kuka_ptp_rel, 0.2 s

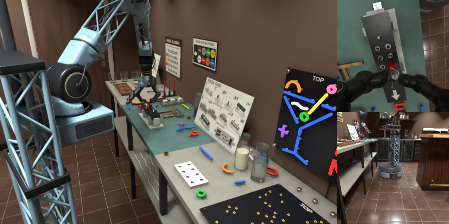R joints -10 43 22 106 -25 35 -98, 640 288 1034, 1 0 -100, -82 57 0, 16, tips 0 -21 158, 30 125 157, 0 18 160, -30 124 157. Torso joints 683. Base. Camera -242 -886 1554, 62 69 -37, 74 -67 0

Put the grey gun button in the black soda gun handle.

PTP_REL {A1 0.05, A2 -0.23, A3 0.15, A4 -0.07, A5 0.14, A6 0.31, A7 -0.06}
